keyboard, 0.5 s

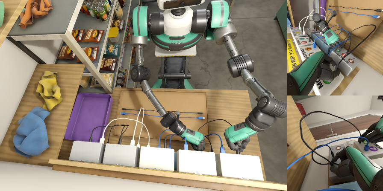R 165 825 63, 23 68 -70, 92 -39 -8, 0, tips 17 35 125, 24 55 126, 6 45 63, -10 43 56, -22 42 51. L 277 667 54, 20 72 -66, 91 -39 -15, 0, tips 17 -38 124, 18 -57 126, 7 -45 63, -10 -43 56, -22 -42 51. Base. Camera 1034, -13 90 41, 99 14 0

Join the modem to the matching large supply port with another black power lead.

R> a2 f2 s11 thumb 0 4 -2 index 1 -3 -4 L> a1 r2 s3 thumb 0 -3 -3 index 1 4 -4
